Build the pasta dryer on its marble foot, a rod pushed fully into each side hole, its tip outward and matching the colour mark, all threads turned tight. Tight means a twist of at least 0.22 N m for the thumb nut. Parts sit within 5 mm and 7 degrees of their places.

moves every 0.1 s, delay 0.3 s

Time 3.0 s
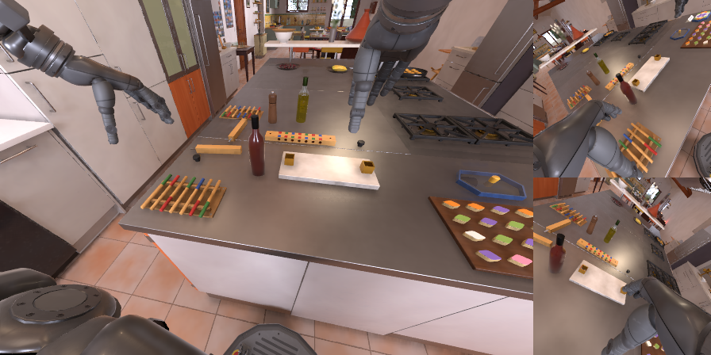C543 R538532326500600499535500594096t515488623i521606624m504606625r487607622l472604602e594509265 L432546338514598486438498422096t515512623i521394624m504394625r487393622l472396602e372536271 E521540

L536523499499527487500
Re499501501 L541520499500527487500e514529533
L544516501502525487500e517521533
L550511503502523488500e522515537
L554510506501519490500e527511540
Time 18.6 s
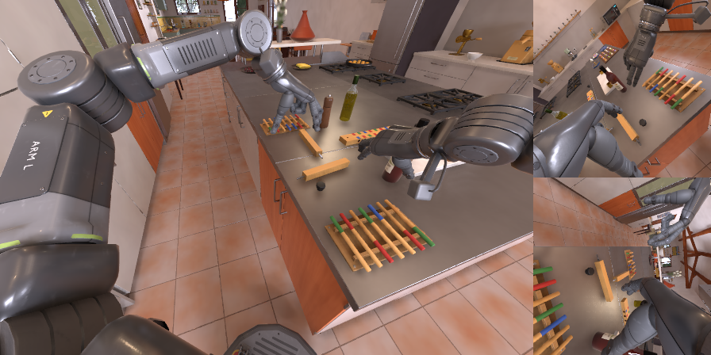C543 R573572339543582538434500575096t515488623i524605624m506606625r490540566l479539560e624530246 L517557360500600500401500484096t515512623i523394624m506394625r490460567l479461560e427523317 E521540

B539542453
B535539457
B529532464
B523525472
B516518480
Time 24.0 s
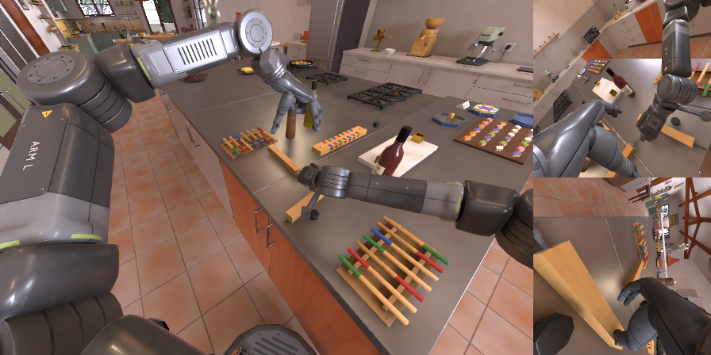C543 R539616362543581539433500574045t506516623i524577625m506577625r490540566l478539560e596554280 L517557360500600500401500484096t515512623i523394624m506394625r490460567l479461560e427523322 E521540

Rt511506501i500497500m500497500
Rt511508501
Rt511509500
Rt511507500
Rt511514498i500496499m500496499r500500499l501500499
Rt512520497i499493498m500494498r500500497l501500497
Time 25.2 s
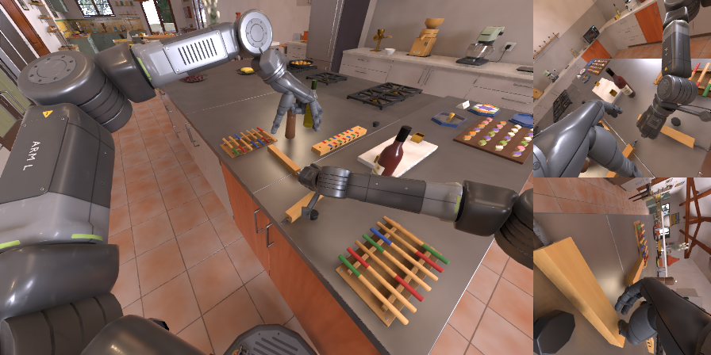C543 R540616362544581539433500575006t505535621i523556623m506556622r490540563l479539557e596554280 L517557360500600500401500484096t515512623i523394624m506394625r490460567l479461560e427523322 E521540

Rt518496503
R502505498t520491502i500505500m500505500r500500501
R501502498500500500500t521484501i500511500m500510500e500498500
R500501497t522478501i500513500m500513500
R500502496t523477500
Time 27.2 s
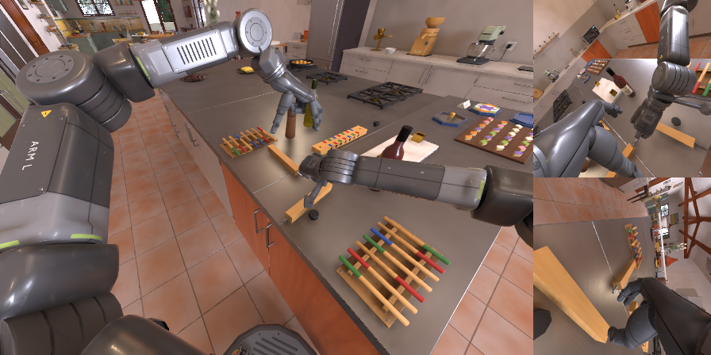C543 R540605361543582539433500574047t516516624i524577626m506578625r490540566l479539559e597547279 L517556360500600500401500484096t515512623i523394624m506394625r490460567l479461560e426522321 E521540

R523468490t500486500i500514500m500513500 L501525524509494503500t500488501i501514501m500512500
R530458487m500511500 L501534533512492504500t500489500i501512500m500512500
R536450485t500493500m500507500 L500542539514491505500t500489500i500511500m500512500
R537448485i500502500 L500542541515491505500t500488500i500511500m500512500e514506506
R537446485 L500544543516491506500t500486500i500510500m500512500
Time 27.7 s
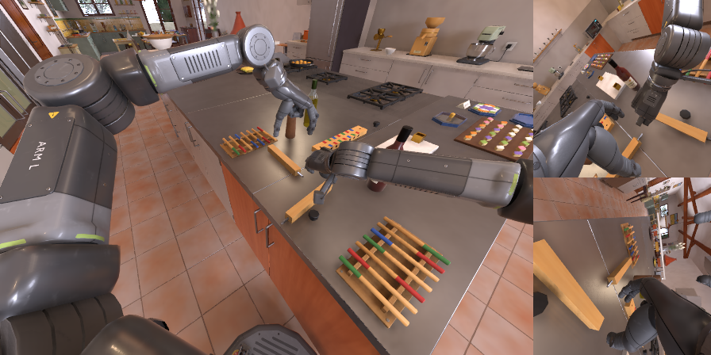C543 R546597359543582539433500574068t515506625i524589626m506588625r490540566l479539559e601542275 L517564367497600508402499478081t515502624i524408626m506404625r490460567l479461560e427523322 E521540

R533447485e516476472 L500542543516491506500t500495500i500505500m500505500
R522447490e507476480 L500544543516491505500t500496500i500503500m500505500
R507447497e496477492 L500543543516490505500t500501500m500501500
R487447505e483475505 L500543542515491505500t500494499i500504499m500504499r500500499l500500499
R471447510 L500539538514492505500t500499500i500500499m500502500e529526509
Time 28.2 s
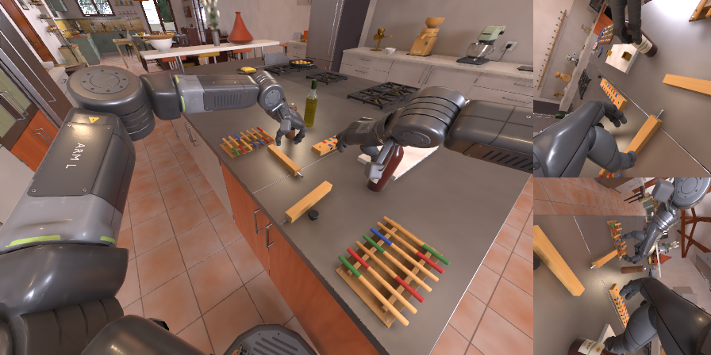C543 R563571352542582539433499574076t515501624i524592626m506592625r490540566l479539559e612530260 L516586390484594531407496462051t515487624i524422626m506419625r490460567l478461560e434528326 E521540

R463446512 L499529529512494503500t500496500i500501500m500502500e521528508
R462447513 L499519519508495502500t500500501i500498500l501500500e513520503
R463449512 L499508509e509511502
R466452511 Li500499500
R474463508 L500498499501500500500m500499500
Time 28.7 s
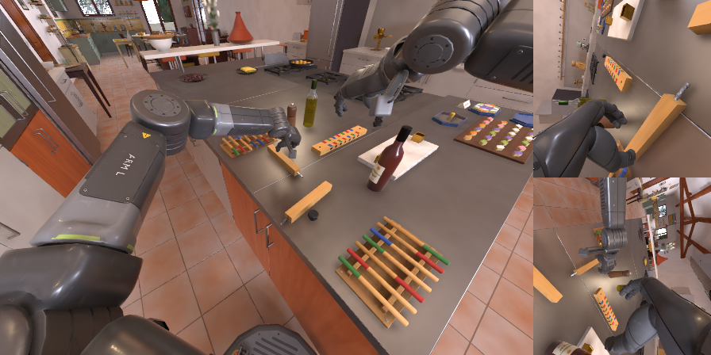C543 R553544356542582538433500574076t515501624i524592626m506592625r490540566l479539559e603517262 L515604408471583548414499450045t515483624i524424625m506423625r490460566l478461559e447538329 E521540

R483475505
R493487502
hold
hold
R501499498
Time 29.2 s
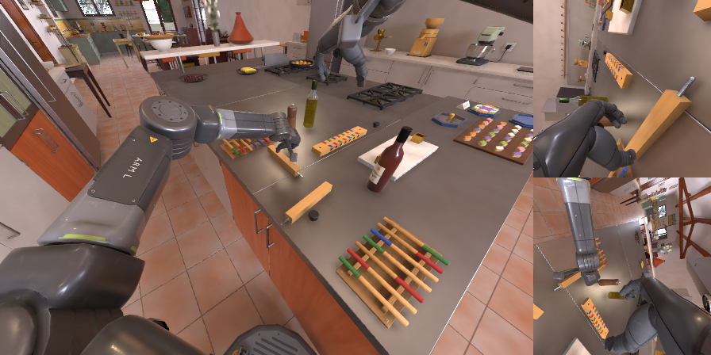C543 R540526361543582538433500574076t515501624i524592626m506592625r490540566l479539559e586508269 L516606410470582549414500448046t515484625i524423625m506422625r490460566l479461559e450541330 E521540

hold
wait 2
L499499499
hold
L499499499
hold
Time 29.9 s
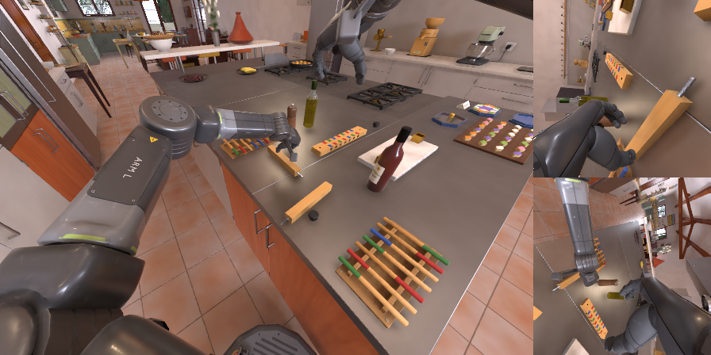C543 R540526361543582539433500574076t515501624i524592626m506592625r490540566l479539559e585508269 L516606410470582549414500448046t515484625i524423625m506422625r490460566l479461559e450541330 E521540

L500499499
hold
L500506499
L500520499
L500529499
L500529499
L500520499
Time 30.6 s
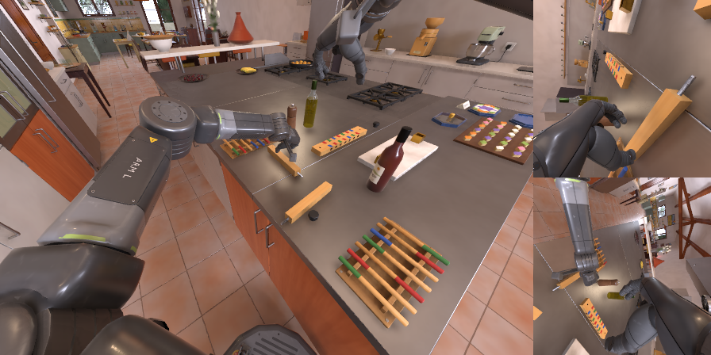C543 R540526361543582539433500574076t515501624i524592626m506592625r490540566l479539559e585508269 L515607411470582549414500448046t515484625i524423625m506422625r490460566l479461559e449542330 E521540

L501510499
L501503498
hold
hold
hold
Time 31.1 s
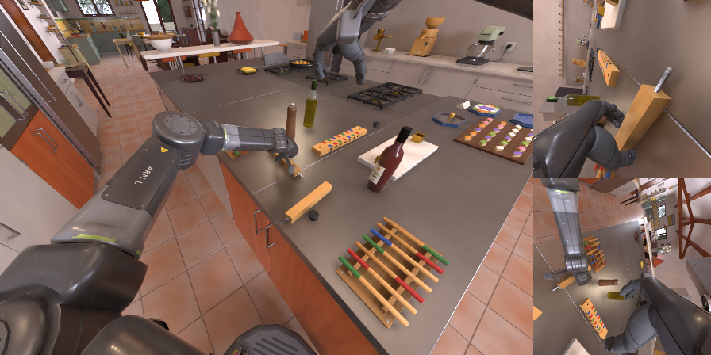C543 R540526361543582539433500574076t515501624i524592626m506592625r490540566l479539559e585508269 L515619411470582549414500448046t515484625i524423625m506422625r490460566l479461559e451549331 E521540

Lt500494499i500505500m500505500
Lt500488499i500511500m500511500
L500499499t500487499i500511500m500512500
Lt500498500i500501500m500501500
Lt501491497i499502499m500502498r500499499l500500499
Lt502478493i498509497m500508496r500500497l500500497
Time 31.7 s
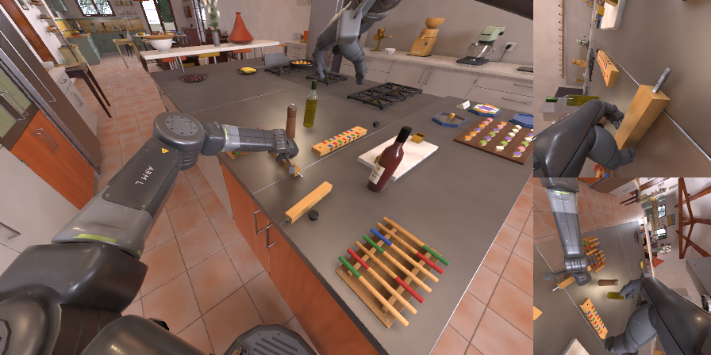C543 R540526361543582539433500574076t515501624i524592626m506592625r490540566l479539559e585508269 L515619411470582549414500448036t515478624i524428625m506427625r490460566l479461559e451549331 E521540

Lt503470489i498514496m500514495
Lt503473490r500500497l501500497
Lt503472489i499517495m499516494r500500497
Lr500500497l501499498
Lr500500497l500500498
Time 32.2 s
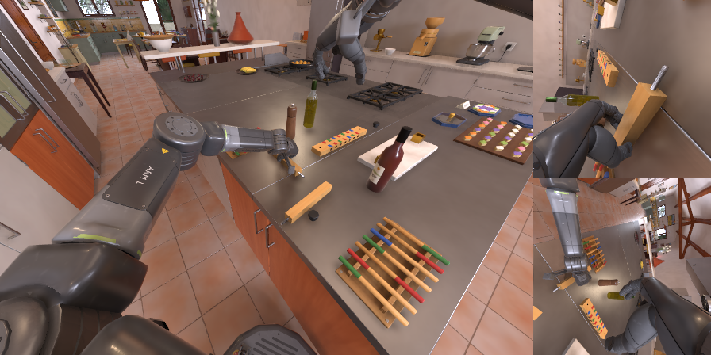C543 R540526361543582539433500574076t515501624i524592626m506592625r490540566l479539559e585508269 L515620411470582549414500448025t516471623i523432625m506432624r490460563l479461557e451549331 E521540

Lt502471488r500500497l500500498
hold
L500497499t502471489r499499498l500499498
L500492499
L499484498
L497472495t502473490i498515496m500514495r500499499l500499499e492481498
L492461490e485473497
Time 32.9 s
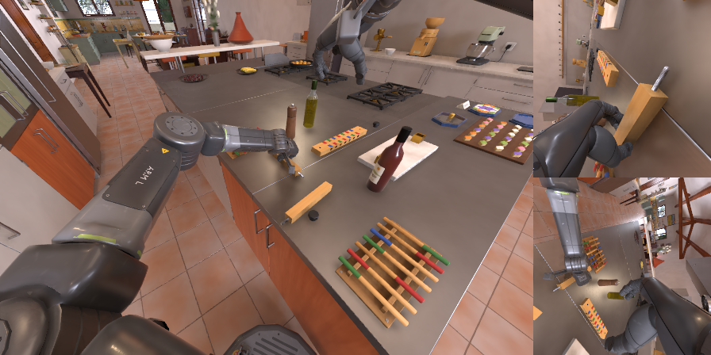C543 R540526361543582539433500574076t515501624i524592626m506592625r490540566l479539559e585508269 L515619411470582549414500448024t515471624i524433625m506432624r490460558l479460552e451549331 E521540

Re499501501 L481453482t502474490i498514496m499513495r500498499l500499499e470468494
L472451474t502475491e458467490
L464456467t502476491i498513496m499513495e451470486
L459461462t502476492m500512496e446473481
L454474459
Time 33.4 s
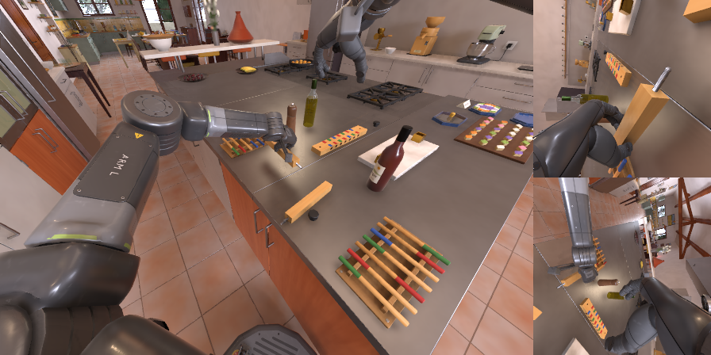C543 R540525361543582539433500574076t515501624i524592626m506592625r490540566l479539559e584508269 L510602406470582550414500448024t515472624i524433625m506432625r490458556l478459551e443538329 E521540

L451486456
L448495453t502476492e436512473
L448498452i498512497
L448499453
L452499456
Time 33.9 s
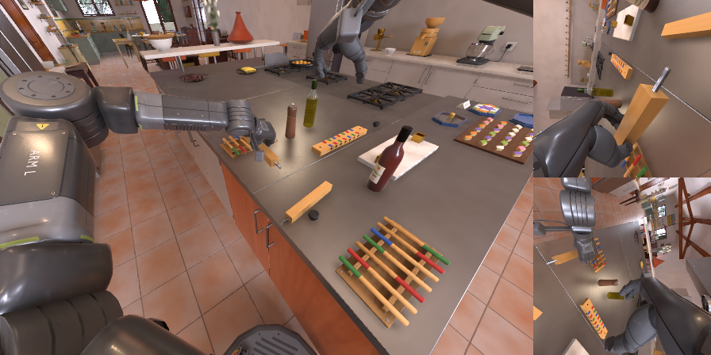C543 R540525361543582539433500574076t515501624i524592626m506592625r490540566l479539559e585508269 L488589387471582550414501449024t515472624i524433625m507432625r490458556l478458551e416528319 E521540

L462499464
L475500475
L488500488
hold
L500499499
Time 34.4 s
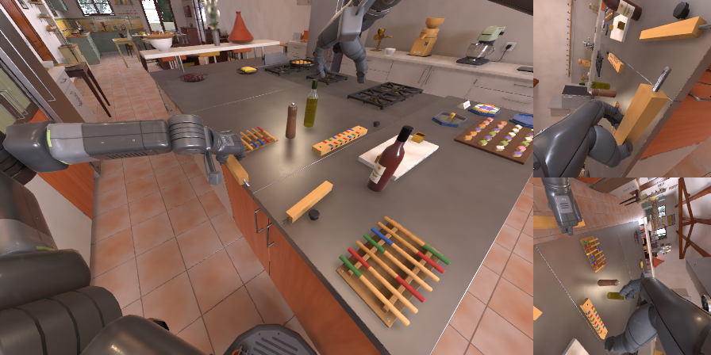C543 R540525361543582539433500574076t515501624i524592626m506592625r490540566l479539559e586508269 L466588366471582550414501449024t515472624i524433625m507432625r490458556l478458551e388538302 E521540

hold
Lt502477492
B499498503
B494494511
B488487523
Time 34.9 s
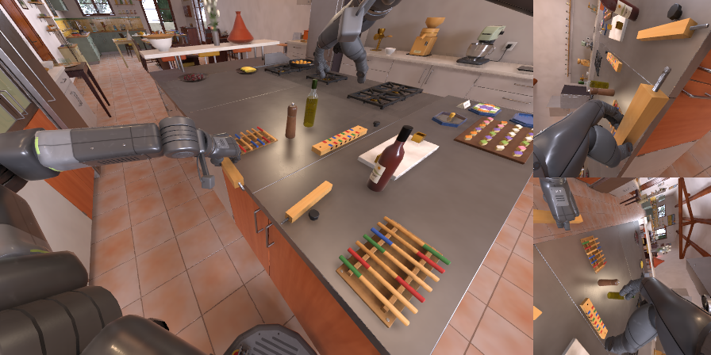C543 R540525361543582539433500574076t515501624i524592626m506592625r490540566l479539559e585508269 L463588364470582549414500448024t515472624i524433625m507432625r490458556l478458551e385541299 E521540

B481479534
B476472545
B471466555
B467461563
B464457569
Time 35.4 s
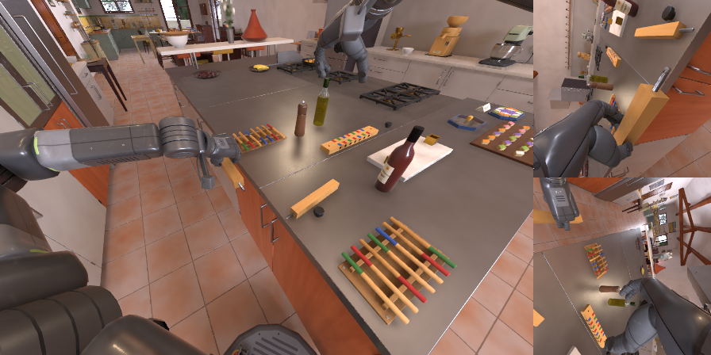C543 R540525360543582538433500574076t515501624i524592626m506592625r490540566l479539559e586507268 L464589363470582549414500448024t515472624i524433625m507432625r490458556l478458551e386540301 E521540

B463453574
B462452577
B461451578
B461452577
B462453575
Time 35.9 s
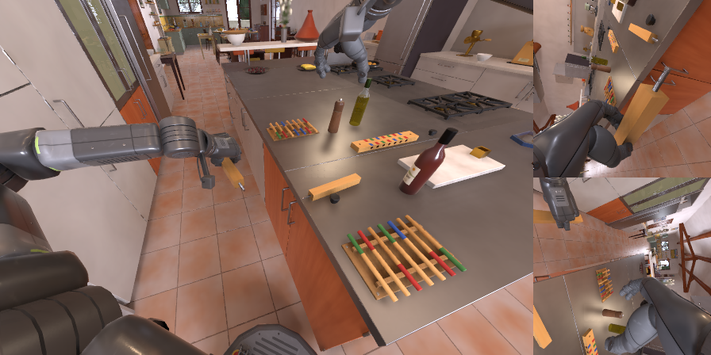C543 R540525361543582539433500574076t515501624i524592626m506592625r490540566l479539559e586508269 L464588364470582549414500448024t515472624i524433625m507432625r490458556l478458551e387541305 E521540

B465457569
B469462561
B473468552
B478474544
B483480533
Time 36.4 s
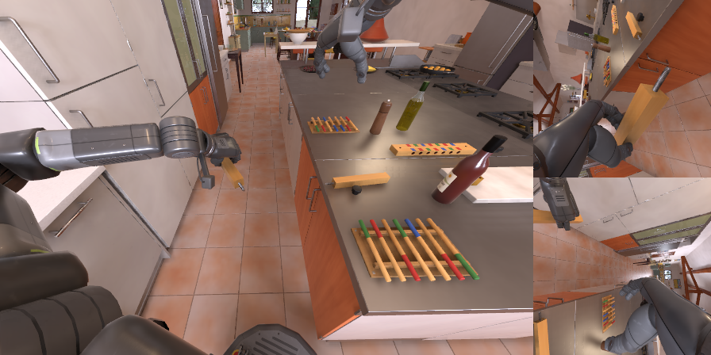C542 R540525361543582539433499574076t515501624i524592626m506592625r490540566l479539559e585508271 L463588365470582550414500448024t515472624i524433625m507432625r490458556l478458551e385541300 E521540

B489487521
B495495509
B499497503
B500494502
B499487505
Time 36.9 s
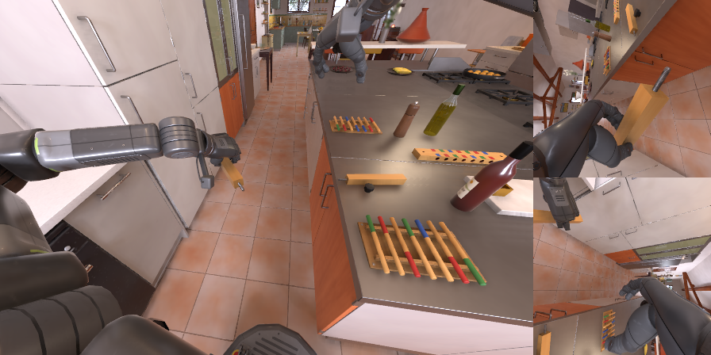C542 R540525361543582539433499574076t515501624i524592626m506592625r490540566l479539559e585508271 L463588365470582549414500448024t515472624i524433625m507432625r490458556l478458551e385541301 E521540

B498481507
B497475509
B497470511
B497465514
B497460516
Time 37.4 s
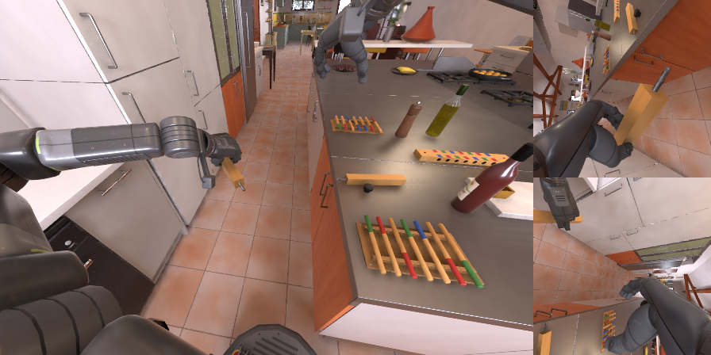C543 R541525361543582539433500575076t515501624i524592626m506592625r490540566l479539559e587508268 L464588364470582549414500448024t515472624i524433625m507432625r490458556l478458551e386540299 E521540

B497456518
B497450520
B496446521
B495443522
B495440524
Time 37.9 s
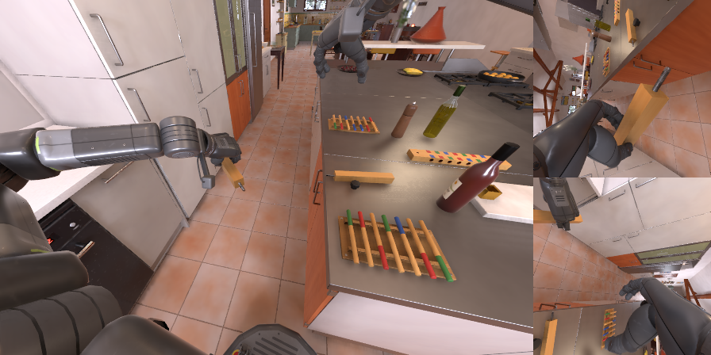C543 R540525361543582539433500574076t515501624i524592626m506592625r490540566l479539559e584508269 L464589364470582549414500448024t515472624i524433625m507432625r490458556l478458551e384540301 E521540

B496436525
B496434526
B495431527
B495430528
B495427529
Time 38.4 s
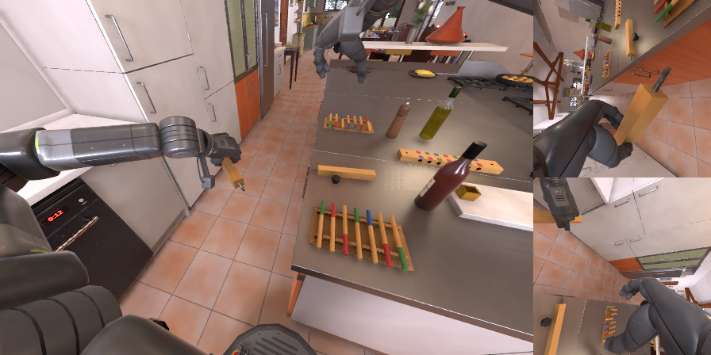C543 R540525361543582539433500574076t515501624i524592626m506592625r490540566l479539559e586508269 L464589364470582549414500448024t515472624i524433625m507432625r490458556l478458551e386541299 E521540

B495426529
B495425529
B495425530
B495426529
B495427529
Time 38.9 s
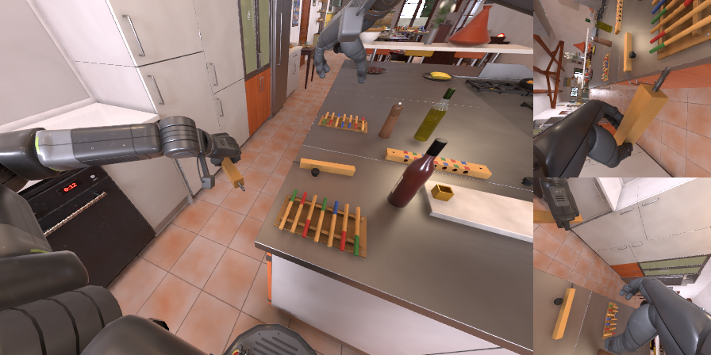C543 R540525361543582539433500574076t515501624i524592626m506592625r490540566l479539559e583508270 L464588365470582549414500448024t515472624i524433625m507432625r490458556l478458551e383541302 E521540

B495428528
B496428528
B496430527
B495433527
B495436526
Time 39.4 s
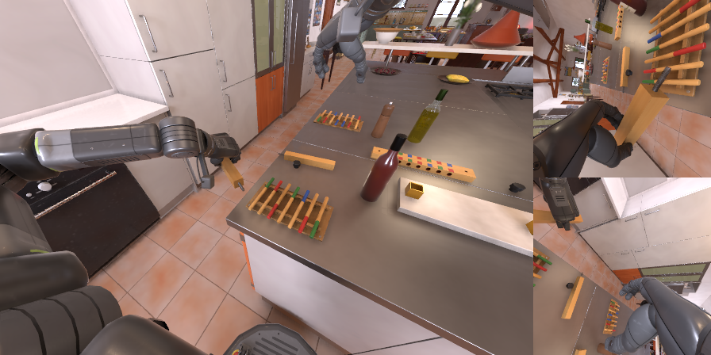C543 R540525361543582539433500574076t515501624i524592626m506592625r490540566l479539559e582508270 L463589365470582549414500448024t515472624i524433625m507432625r490458556l478458551e382541302 E521540

B496440524
B496442522
B496447521
B496451519
B497455518
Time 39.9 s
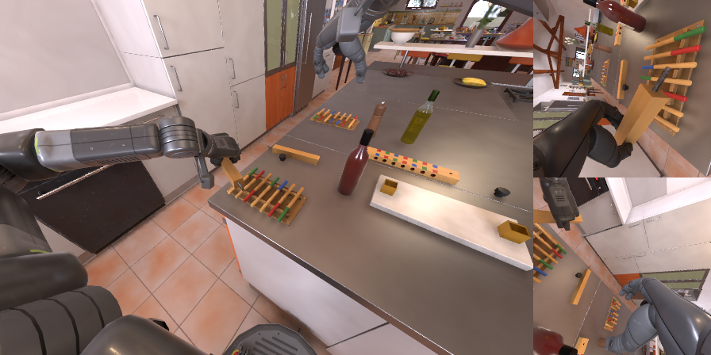C543 R540525361543582539433500574076t515501624i524592626m506592625r490540566l479539559e582508271 L463588365470582549414500448024t515472624i524433625m507432625r490458556l478458551e383541302 E521540

B497460516
B497466514
B497470512
B498475510
B499481507
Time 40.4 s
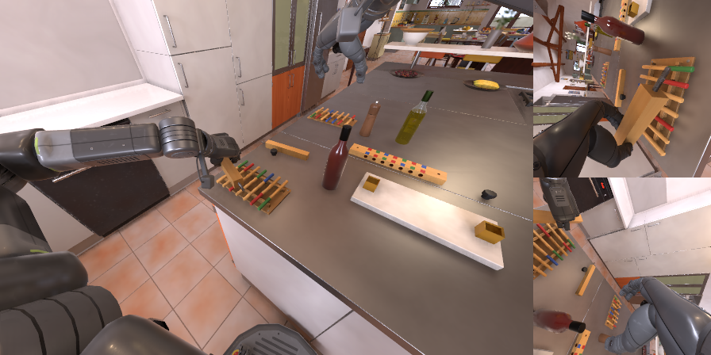C543 R540525361542582539433499574076t515501624i524592626m506592625r490540566l479539559e584508270 L463588365470582549414500448024t515472624i524433625m507432625r490458556l478458551e384541299 E521540

B499487505
B499493503
hold
hold
hold
